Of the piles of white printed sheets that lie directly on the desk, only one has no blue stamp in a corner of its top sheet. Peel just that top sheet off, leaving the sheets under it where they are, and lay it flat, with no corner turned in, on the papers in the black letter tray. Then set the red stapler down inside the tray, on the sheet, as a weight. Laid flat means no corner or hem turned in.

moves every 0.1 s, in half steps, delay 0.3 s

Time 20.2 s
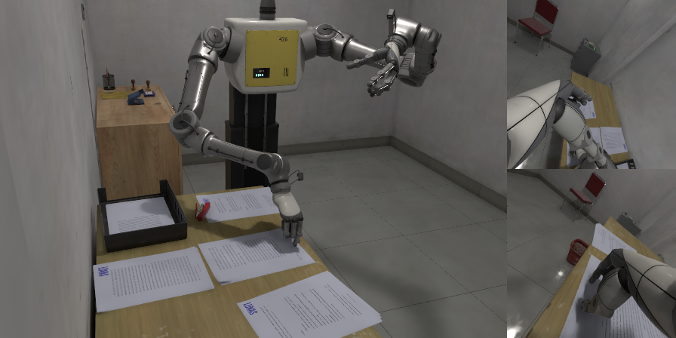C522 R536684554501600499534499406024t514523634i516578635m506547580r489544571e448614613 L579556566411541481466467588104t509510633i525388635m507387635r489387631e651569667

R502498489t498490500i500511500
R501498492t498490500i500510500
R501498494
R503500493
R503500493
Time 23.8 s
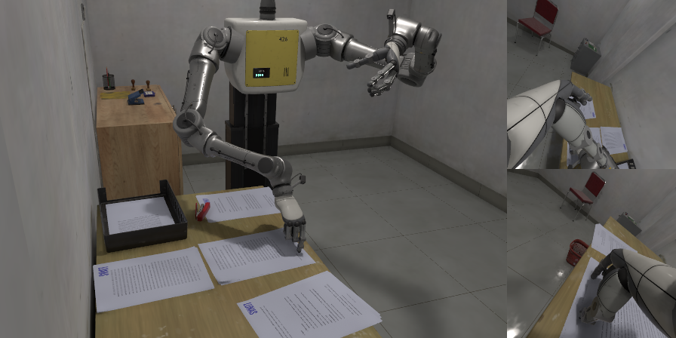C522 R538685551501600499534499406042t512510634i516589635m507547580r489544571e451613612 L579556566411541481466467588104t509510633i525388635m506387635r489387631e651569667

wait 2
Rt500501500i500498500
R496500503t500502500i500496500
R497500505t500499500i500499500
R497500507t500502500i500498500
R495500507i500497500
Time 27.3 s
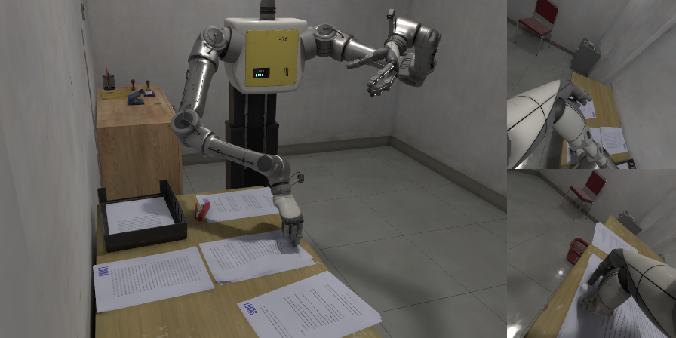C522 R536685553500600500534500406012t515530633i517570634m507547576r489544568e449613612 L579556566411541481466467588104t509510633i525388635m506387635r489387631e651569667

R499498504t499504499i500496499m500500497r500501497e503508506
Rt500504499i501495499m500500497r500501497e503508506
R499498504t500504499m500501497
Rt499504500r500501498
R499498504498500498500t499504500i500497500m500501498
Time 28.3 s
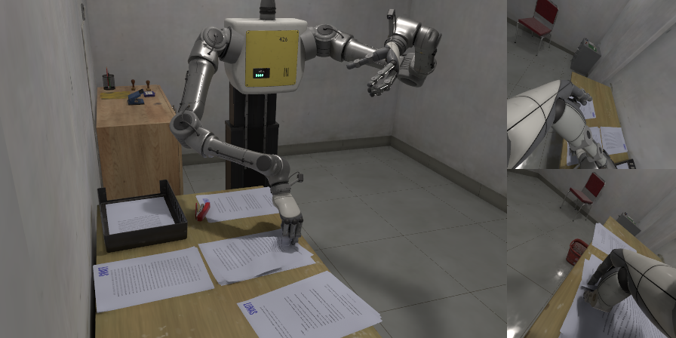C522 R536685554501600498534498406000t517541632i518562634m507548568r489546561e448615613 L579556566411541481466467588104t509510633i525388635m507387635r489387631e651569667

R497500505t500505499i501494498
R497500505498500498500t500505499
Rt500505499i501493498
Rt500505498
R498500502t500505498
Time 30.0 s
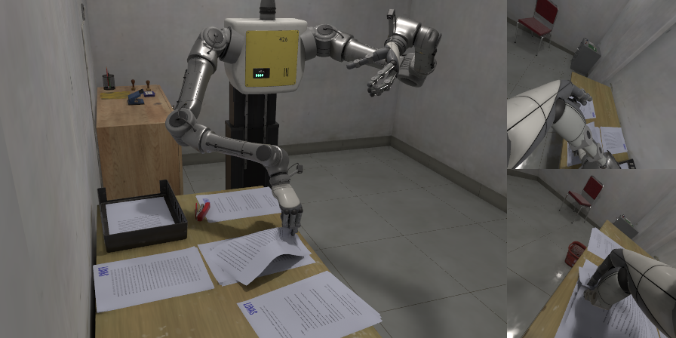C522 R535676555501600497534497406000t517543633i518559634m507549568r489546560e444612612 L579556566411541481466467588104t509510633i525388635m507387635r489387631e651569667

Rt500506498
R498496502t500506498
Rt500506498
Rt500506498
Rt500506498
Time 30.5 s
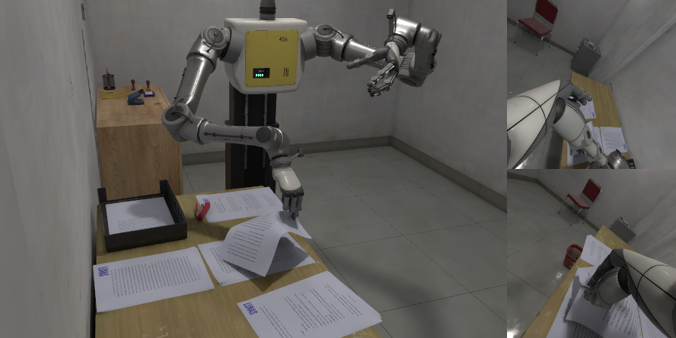C522 R535663555501600497534497406000t517543633i518559634m507549568r489546560e442607609 L579556566411541481466467588104t509510633i525388635m507387635r489387631e651569667

Rt500506498
Rt500506498
R500482500t500510496i501490496
R500438500t501511496i502488496
R498398500t501511496
R498382502502500502500t501511496e499452470
R497380505t501512496i502488495e503452471
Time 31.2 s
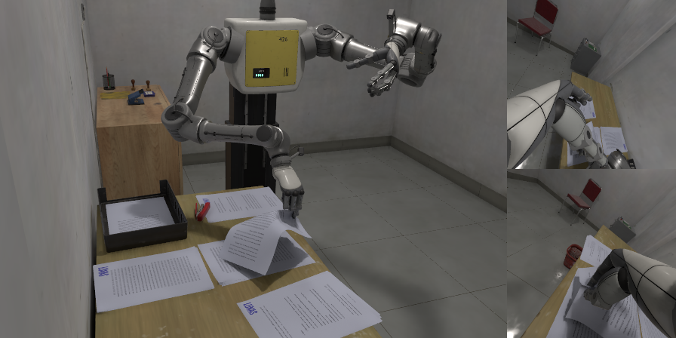C522 R536658554501600497534497406000t517543633i518559634m507549568r489546560e442605607 L579557566411541481466467588104t509510633i525388635m506387635r489387631e651569667

R493382505t501512496e500450474
R481388509500502502500t501512496i501487495e494446475
R464406516501510504500t501512496e487454482
R450424525501520506500t501512496e482464489
R436444531499530508500t501513496e481470493
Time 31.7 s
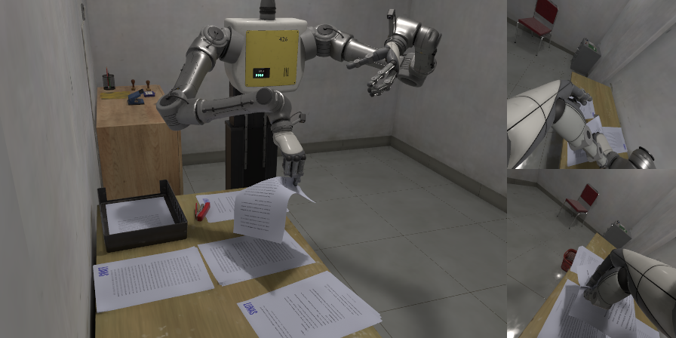C522 R534632555501600498534498406000t518544633i519559634m507549568r489546560e440595602 L579556566411541481466467588104t509510633i525388635m507387635r489387631e651569667

R425462535498536511500t501513495e472454491
R417476539498538513500t501513495e463430486
R411482540498540513500t501513495i503486494e461414486
R408484542498540513500t501513495e462410490
R408482542498540513500t501513495e466410494
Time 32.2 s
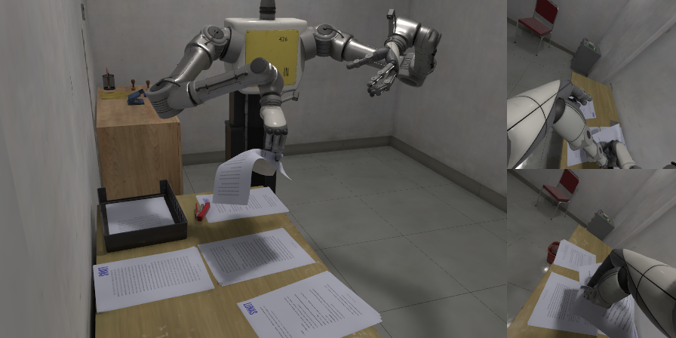C522 R517616563494600497509497400000t517544633i518559635m507549568r489546560e431580598 L579556566411541481466467588104t509510633i525388635m507387635r489387631e651569667

R408484542498540513500t501513495e469412497
R408484542500540512500t501513495e472412501
R408486542500540512500t501513495e474420504
R408488542500540512500t501513495e479426508
R409492540498540513500t501513495e483428509
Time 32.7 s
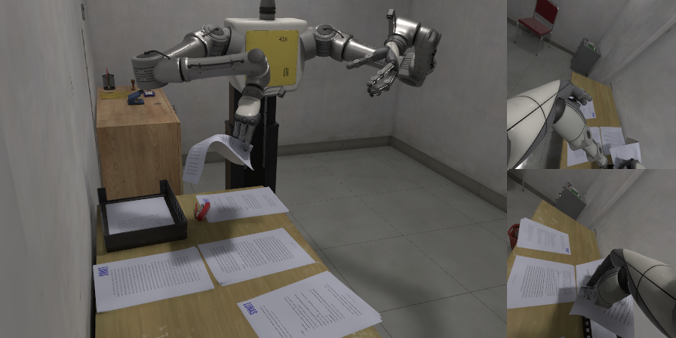C522 R496613572485599497478494403000t518544633i519559635m507549568r489546560e423562598 L579556566411541481466467588104t509510633i525388635m507387635r489387631e651569667

R408494542498540513500t501513495e482434513
R408496542500540512500t501513495e480436516
R406498543502540510500t501513495e477440522
R404496541501540506500t501513495e469438530
R402502543502542502500t501513495e460446537
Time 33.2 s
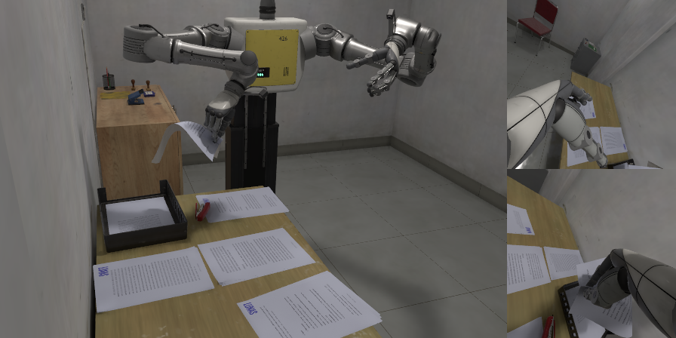C522 R472612583476597501447488416000t518544633i519558635m507549568r489546560e416543600 L579557566411541481466467588104t509510633i525388635m507387635r489387631e651569667

R402504541504542501500t501513495e455448542
R400508542504542499500t501513495e448466550
R402510541504542499500t501513495
R402510543504540499500t501513495
R402514543504540499500t501513495
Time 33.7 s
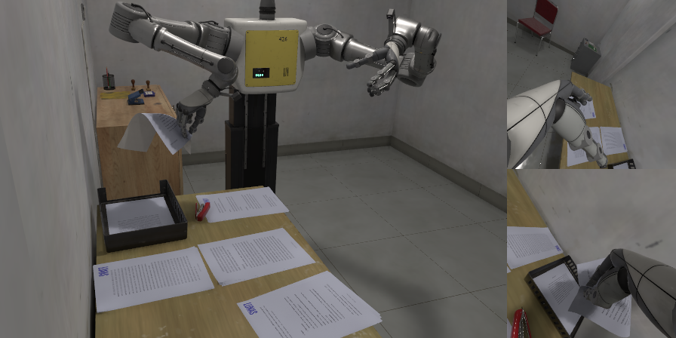C522 R445612594477596512420488442000t518544633i519559635m507549568r489546560e403527612 L579557566411541481466467588104t509510633i525388635m506387635r489387631e651570667

R400514544502540500500t501513495
R402516543502540502500t501513495
R404516543502540502500t501513495
R406518541504540499500t501513495
R411522538502540500500t501513495
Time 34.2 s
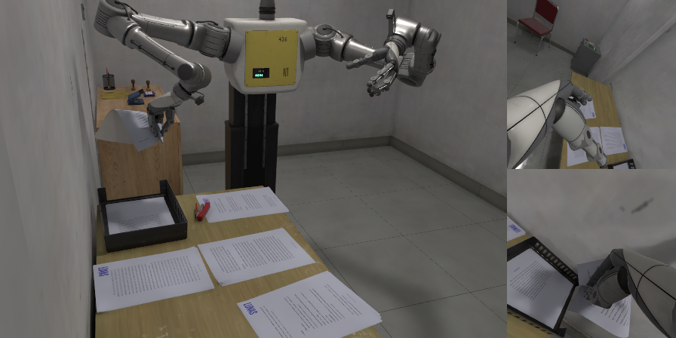C522 R423616604483596521405490470000t518544633i519559635m507549568r489546560e389527627 L579556566411541481466467588104t509510633i525388635m506387635r489387631e651569667

R424532531502540500500t501513495
R439550525500532500500t501513495
R454576514496516499500t501513495
R470598505490504500500t501513495
R489608496490498500500t501513495
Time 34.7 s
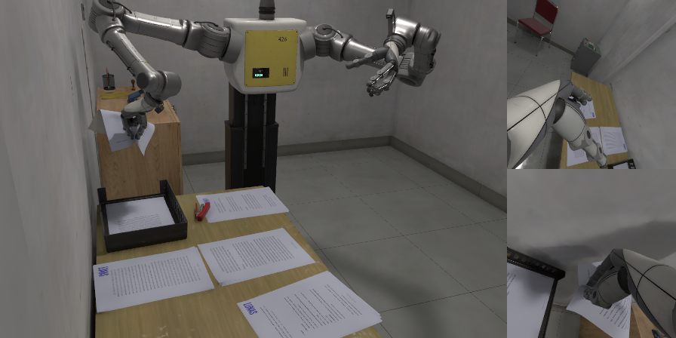C522 R400625614494596528401491507000t518544633i519559635m507549568r489546560e378527644 L578556566411541481466467588104t509510633i525388635m507387635r489387631e651569666

R504608487490496500500t501513495
R514602475489496498500t501513495e534556429
R520586462489498498500t501513495e541554430
R525558445t501513495
R527530434t501513495
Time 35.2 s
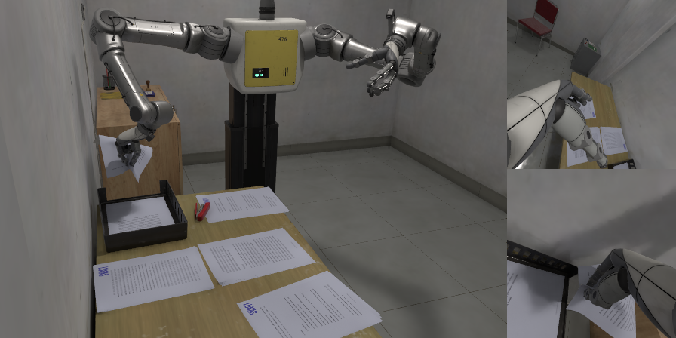C522 R396649612494597522401492508000t518544633i519559635m507549568r489546560e381535635 L578556566411541481466467588104t509510633i525388635m507387635r489387631e651569666

R530510428t501513495
R530500428t501513495
R530498426t501513495
R530498426t501513495
R532500426t501513495
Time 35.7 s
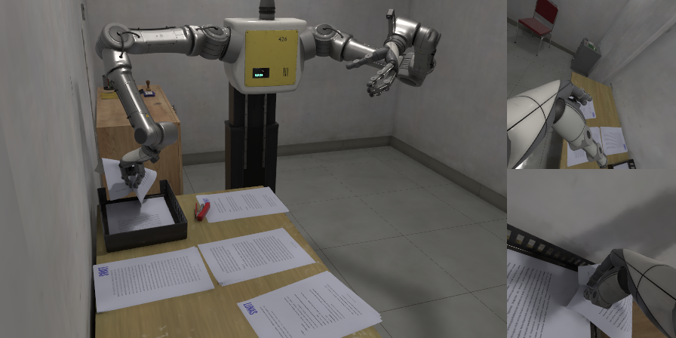C522 R403661596495598519401493508000t518544633i519559635m507549568r489546560e390546621 L579556566411541481466467588104t509510633i525388635m506387635r489387631e651569667

R532500426t501513495
R530500426t501513495
R530498426t501513495
R530500426t501513495
R526500439t501513495
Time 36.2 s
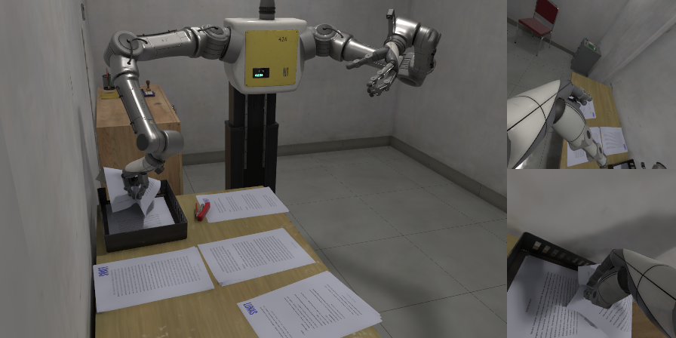C522 R410662576495598519401493508000t518544633i519559635m507549568r489546560e400551611 L579556566411541481466467588104t509510633i525388635m507387635r489387631e651569667

R517498467t501513495
Rt501513495
Rt501513495
Rt501513495
R500498502t501513495
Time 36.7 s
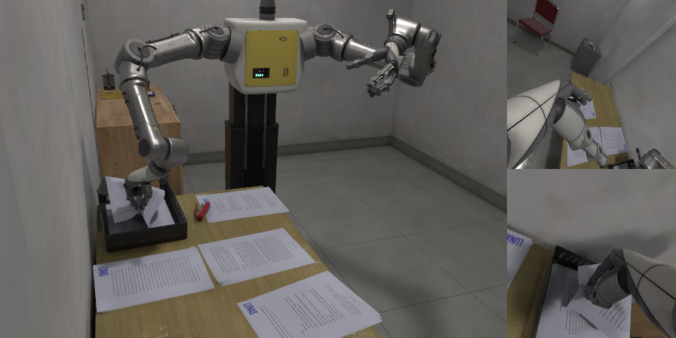C522 R416662561495598519401493508000t518544633i519559635m507549568r489546560e409556604 L579557566411541481466467588104t509510633i525388635m506387635r489387631e651569667

Rt501513495
Rt501513495
Rt501513495
Rt501513495
Rt501513495
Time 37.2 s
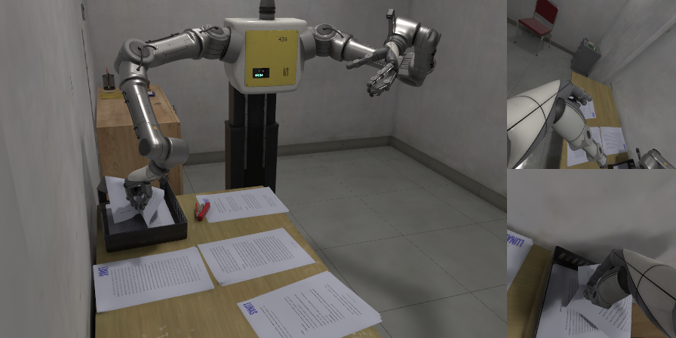C522 R416662561495598518401493508000t518544633i519559635m507549568r489546560e409556604 L579556566411541481466467588104t509510633i525388635m507387635r489387631e651569667

Rt501513495
Rt501513495
Rt501513495
R501496504t501513495
R498480511503500491500t501513495
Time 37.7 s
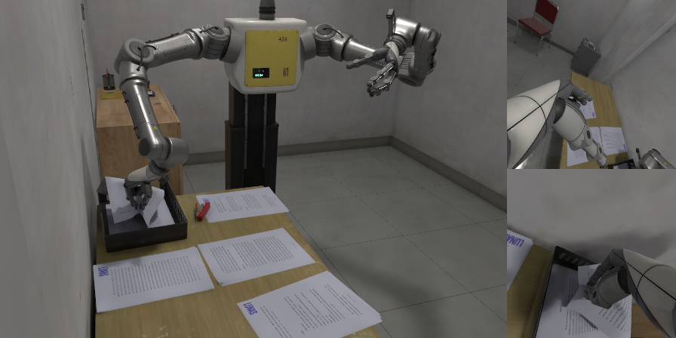C522 R416662561495598518401493508000t518544633i519559635m507549568r489546560e409556604 L579556566411541481466467588104t509510633i525388635m506387635r489387631e651569667

R494462521507500481500t501513495
R486458535508500476500t501513495
R482466546510500474500t501513495
R479480552510500474500t501513495
R477488553508500476500t501513495
R484494539506500485500t501513495
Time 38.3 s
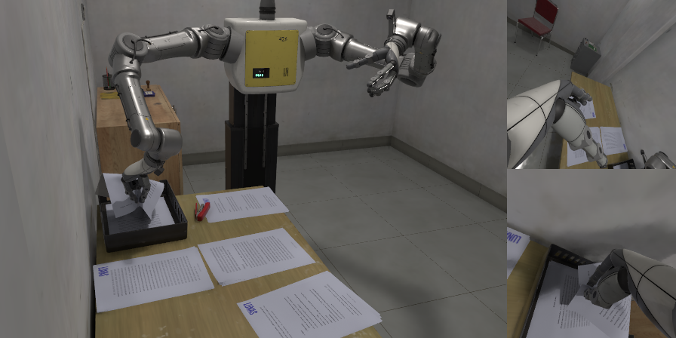C522 R414656566507597522400505508000t518544633i519559635m507549568r489546560e400549611 L578556566411541481466467588104t509510633i525388635m506387635r489387631e651569667

Rt501513495
Rt501513495
R500498502t501513495
Rt501513495
Rt501513495
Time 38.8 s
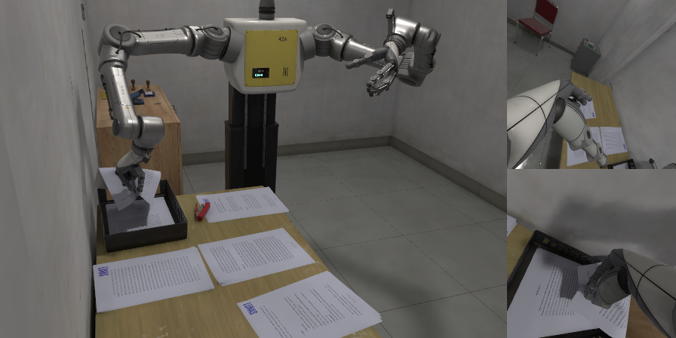C522 R411654575520594527402519508000t518544633i519559635m507549568r489546560e393546618 L578556566411541481466467588104t509510633i525388635m507387635r489387631e651569667

R501498504t501513495
R501498506t501513495
Rt501513495e507500493
Rt501513495
Rt501513495
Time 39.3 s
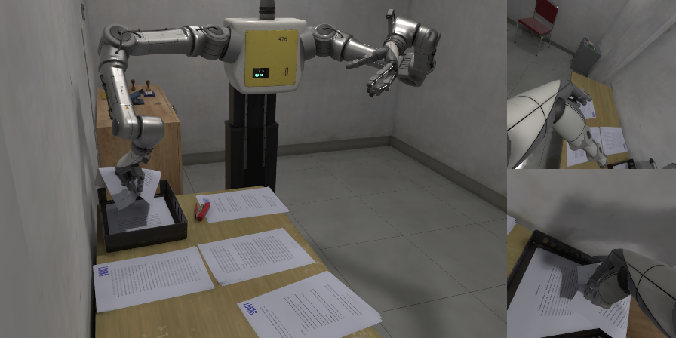C522 R411654575520594527402519508000t518544633i519559635m507549568r489546560e393546618 L578556566411541481466467588104t509510633i525388635m507387635r489387631e651569667

R502498502t501513495
Rt501513495
Rt501513495
Rt501513495
Rt501513495
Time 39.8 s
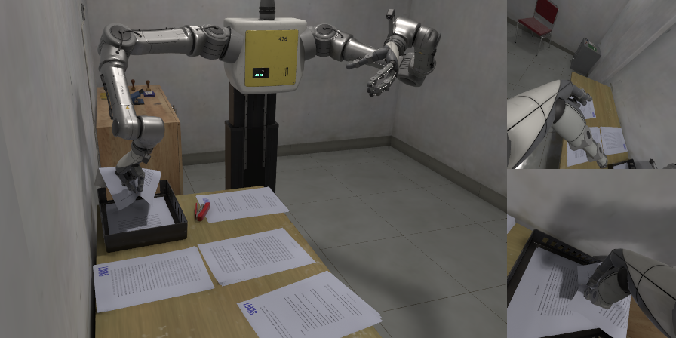C522 R411654575520594527402518508000t518544633i519559635m507549568r489546560e393546618 L579556566411541481466467588104t509510633i525388635m507387635r489387631e651569667

Rt501513495
Rt501513495
Rt501513495
R501484506t501513495
R501452516t501513495
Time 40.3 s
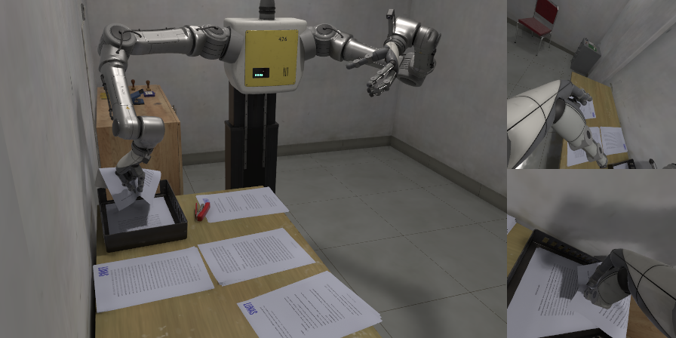C522 R411654575520594527402518508000t518544633i519559635m507549568r489546560e393546618 L578556566411541481466467588104t509510633i525388635m507387635r489387631e651569667

R496434535498500498500t501513495
R483444566493500497500t501513495
R473468590489500496500t501513495
R467488603489500494500t501513495
R467506601487500494500t501513495
R469526593483500493500t501513495
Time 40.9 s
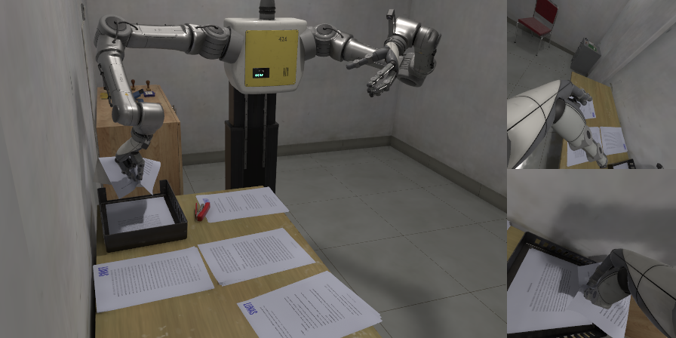C522 R409644584521595524402520507000t518544633i519559635m507549568r489546560e384536630 L579557566411541481466467588104t509510633i525388635m507387635r489387631e651569667

R478546573476500490500t501513495
R487566543472500489500t501513495
R499570508472500489500t501513495
R512556474481500493500t501513495
R521534448t501513495e520532450
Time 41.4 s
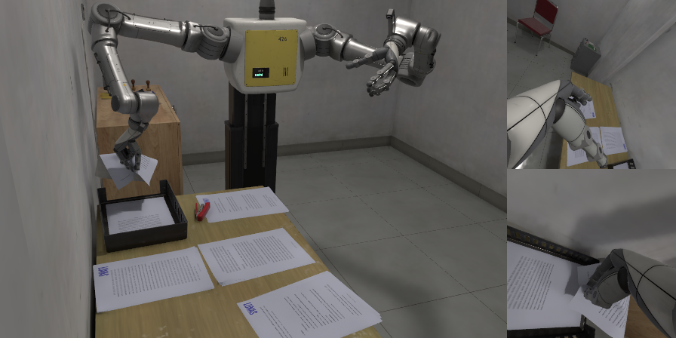C522 R402650605528596507404527503000t518544633i519559635m507549568r489546560e376531646 L578556566411541481466467588104t509510633i525388635m507387635r489387631e651569666

R527516434t501513495e525526445
R529504430498502500500t501513495
R529500430t501513495
R529500430t501513495
R531500430498500502500t501513495
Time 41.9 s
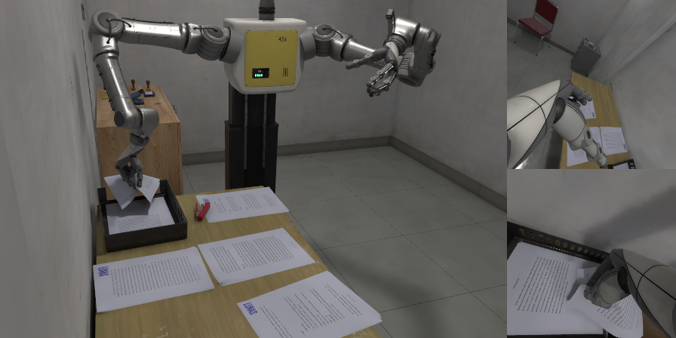C522 R406661594532595497405532500000t518544633i519559635m507549568r489546560e380538636 L578557566411541481466467588104t509510633i525388635m507387635r489387631e651569666

R531502430t501513495
R529502430t501513495
R529502430t501513495
R529500430t501513495
R525500443t501513495e536520459
